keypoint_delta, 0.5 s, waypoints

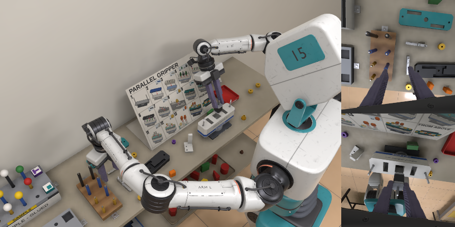R 201 1059 1024, 31 89 -34, 75 0 66, 28. L -229 1087 693, 0 100 1, 56 0 83, 52. Base. Camera 2070, 0 74 67, 100 0 0

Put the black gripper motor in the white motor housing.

R499512501521501518480501481 L500500500 B500500500
